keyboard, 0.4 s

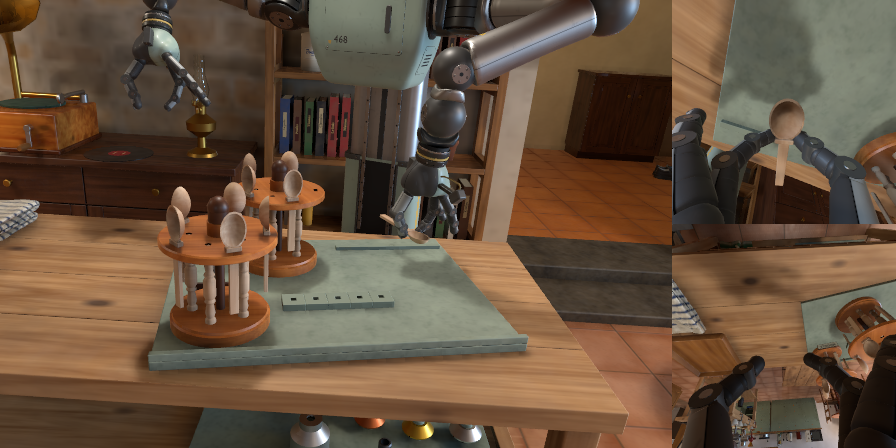R -363 169 1100, 2 90 -43, 100 -2 1, 44, tips 0 -32 144, 23 103 129, 0 30 147, -23 103 129. L 169 368 971, -11 98 15, -87 -2 -49, 18, tips 0 19 145, 23 -89 139, 0 -16 147, -23 -95 136. Base. Camera 451, 2 35 94, 100 -6 0

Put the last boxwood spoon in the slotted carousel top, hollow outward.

L> a23 r24 s2 i9 q29 j4 x15 thumb 0 -2 -1 index 0 4 3 middle 0 4 -3 ring 0 3 2
